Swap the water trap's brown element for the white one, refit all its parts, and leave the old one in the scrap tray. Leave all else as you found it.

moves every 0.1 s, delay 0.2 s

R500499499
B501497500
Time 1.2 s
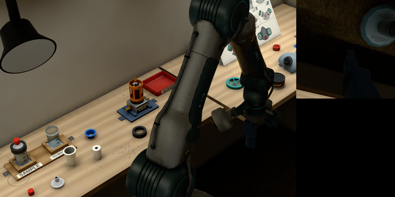C536 R564765542499600499424499434090e531622498

B503491500
R500499499 B507481500
B511472500
B515462500
B518454499
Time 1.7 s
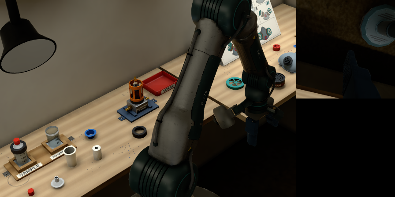C536 R568765548499600499424499434090e535623504

B520447499
B522441499
B524437500
B525433500
B526432500
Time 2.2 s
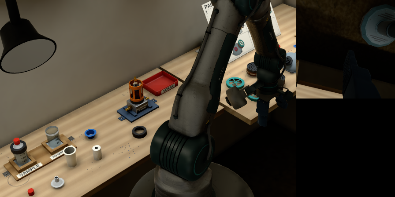C536 R582765573499600499424499435090e548623530

B526431499
B525433499
B524435499
B523440500
B521445500
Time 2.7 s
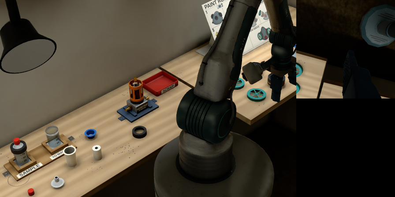C536 R600765606499600499424499435090e566622562

B519452500
B516459499
B512468499
B508477500
B505487500
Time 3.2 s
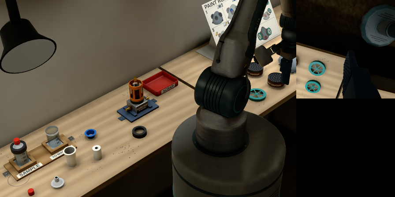C536 R612765628499600499424499435090e578622584

hold
hold
hold
hold
hold
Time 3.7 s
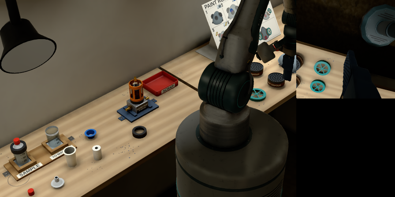C536 R613764630499600499424499435090e580622587

R496499500
R488498500501501500500
R472498504501503500500
R456499507500505500496
R444499510500505500500
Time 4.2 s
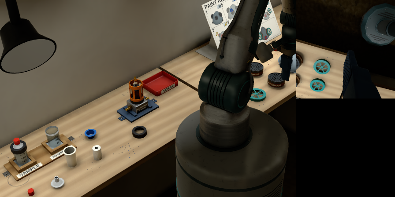C536 R609765631499600500423499436090e577621587

R438499511500506500494
R436499511501506501500
R436499511501506501500
R436499511501506501500
R436498511500506501495
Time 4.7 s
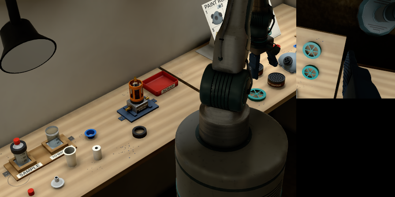C536 R578765636500600500417500445084e561618590

R436498511500506501500
R436498512501506502500
R435499512501506502500
R435499512500506502496
R435499512500506501500
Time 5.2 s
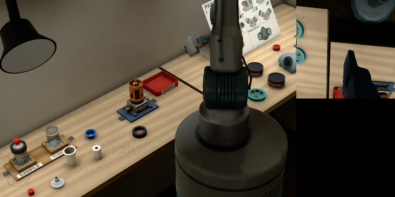C536 R546765642500600500411500454079e545618593

R435498513501506501500
R435498512501506501500
R435498512500506502500
R435499513500506502500
R436499514500506502500
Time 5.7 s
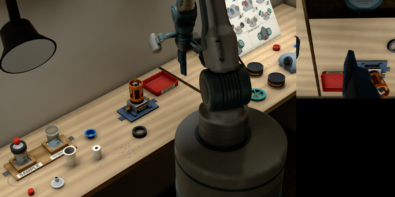C536 R513764648501600500407501464075e528621596

R435499513501507501500
R435498513501507501500
R436498513500506501500
R438498514500505502500
R445499512500505502500
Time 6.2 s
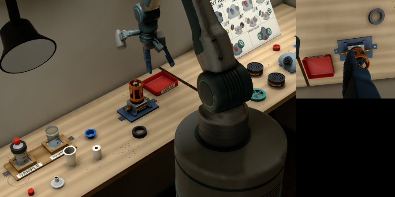C536 R481764655501600500403501475075e511628599

R456499509501504501500
R472498506501503501500
R485498503
hold
hold
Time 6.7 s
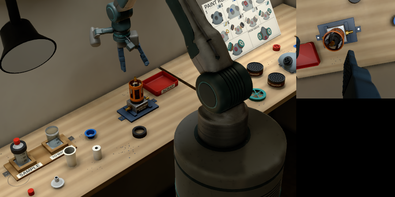C536 R461764659500600500402500481075e502635601

hold
R500499499
hold
R500498498
hold
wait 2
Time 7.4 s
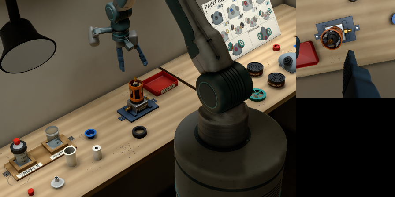C536 R461764659499600500402499481075e502635601

R504503498500501500500
R506510497
R505524497
R502536499
R501544499
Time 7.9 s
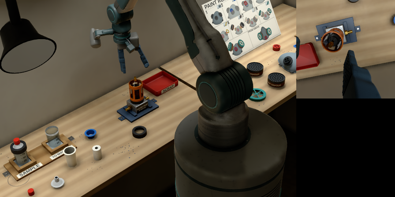C536 R462769658499600500402499482075e501636603

R501543499
R501535499500501500500
R502526499
R504515500
R505507499500500500471
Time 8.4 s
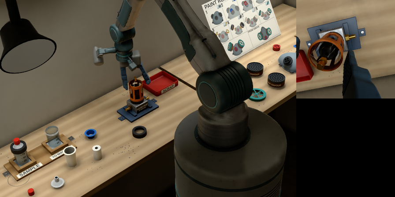C536 R462789659500600499402500483075e496648611

R503501500
hold
hold
hold
hold
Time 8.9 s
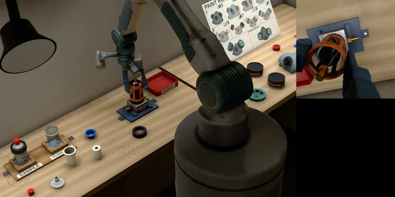C536 R464791659500600499401500483058e496649612

R501499497501489500500
R502499494501477500500
R504499491500461500500
R507499489500449499500
R510499489500442499500
R512499491500442499500
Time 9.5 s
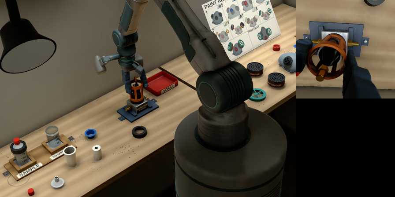C536 R465791656499600500421499439058e497648611

R513499494501442498500
R514499496501442498500
R514499499501442498500
R514499502502442498500
R513499505502442499500
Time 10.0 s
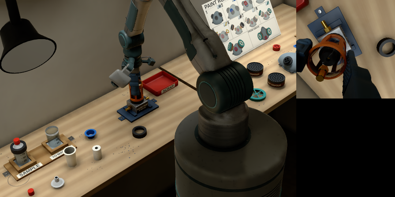C536 R471791653499600498511499401058e500645611

R512499507502442499500
R510499509502442499500
R508499511502442499500
R505499512502442500500
R503499512502445500500
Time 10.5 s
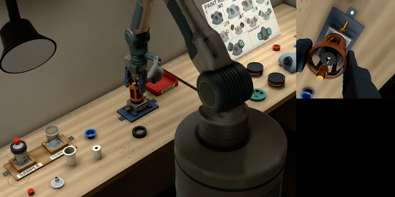C536 R477791657500600498591499459058e503646613

R501499510502454500500
R499499507502466500510
R500499503502481500500
hold
hold
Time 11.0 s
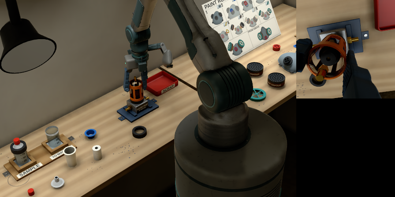C536 R477791662501600499596500528067e503647614

R500499498500504500500
R502499494500521501500
R503498489500541501500
R501498485500555500500
R497498483500560500500
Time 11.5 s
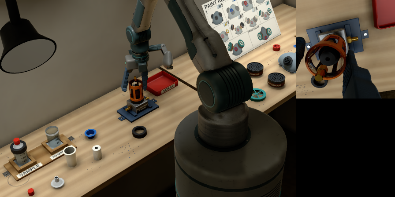C536 R478791660500600500600500501068e504646614

R492499484500562500500
R489499486500563501500
R487499489500563501500
R486498492500563501500
R484498495499563501500
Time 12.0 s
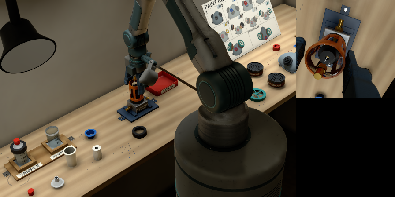C536 R474790654500600500548500412068e501644610

R484499499499563501500
R485499503500562501500
R486499506500562501500
R488498509500563501500
R491499511500561501500
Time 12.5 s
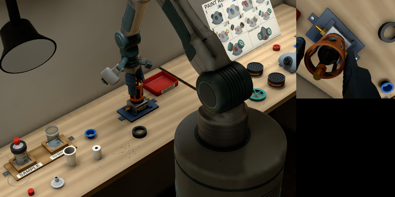C536 R466790654500600500443500418068e497647610

R495499511500550501500
R499499509501537501478
R501498504501520500500
hold
R501498499500501500500
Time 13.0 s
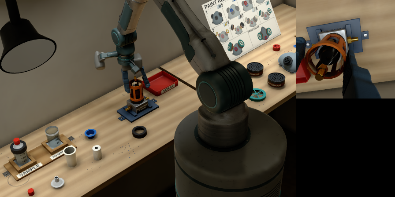C536 R464791659500600500402500482058e496649611

hold
hold
R502498494500479500500
R504498489500457500500
R507498487500443499500
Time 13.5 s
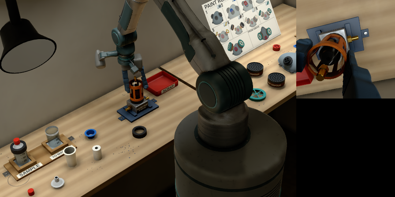C536 R464791658500600500403500474057e496649611

R510498488500440499500
R512498491501438499500
R514498493501437499500
R515498496501438499500
R516498500501438498500
